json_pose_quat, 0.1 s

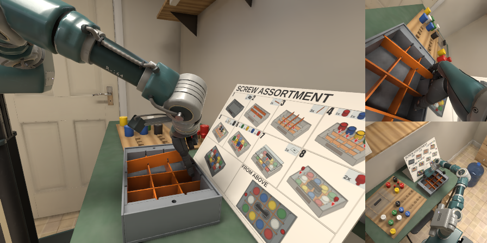R 483 -484 937, 26 0 -97, 17 98 5, 66, tips 15 -8 124, 15 101 125, 6 44 75, -10 40 66, -21 39 59. Base. Camera 283 -882 1162, 42 87 -25, 90 -42 3
{"arm": {"position": [0.483, -0.484, 0.937], "rotation": [0.131, 0.090, 0.987, 0.014], "gripper": 0.066, "thumb": [0.015, -0.008, 0.124], "index": [0.015, 0.101, 0.125], "middle": [0.006, 0.044, 0.075], "ring": [-0.010, 0.040, 0.066], "little": [-0.021, 0.039, 0.059]}, "base": [0.000, 0.000, 0.000]}

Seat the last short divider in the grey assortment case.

{"arm": {"position": [0.480, -0.484, 0.921], "rotation": [0.121, 0.091, 0.989, 0.000], "thumb": [0.015, -0.008, 0.125], "middle": [0.006, 0.044, 0.076]}, "base": [0.000, 0.000, -0.001]}
